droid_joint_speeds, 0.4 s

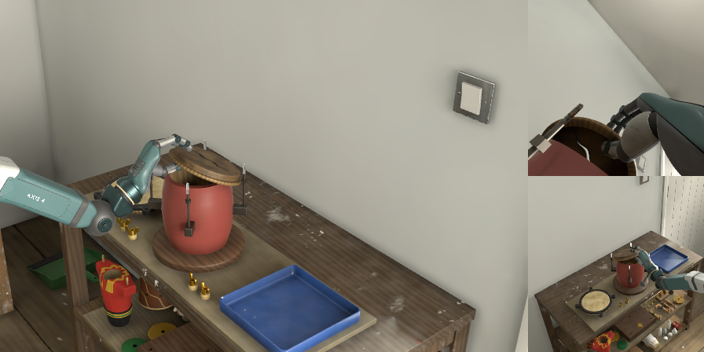R joints 3 13 116 -67 0, 693 -20 267, 99 -6 -14, 14 -1 99, 19, tips 15 28 124, 24 60 126, 7 62 125. Torso joints 350. Base. Camera -134 -1314 1029, 56 68 -47, 78 -62 2

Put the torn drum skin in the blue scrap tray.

[0.00, 0.00, 0.02, 0.01, 0.01, 0.96, 0.000, 0.012, 0.000, 0.000, -0.020, -0.002, 0.000, -0.015, 0.000, 0.000, 0.000, 0.000, 0.000]
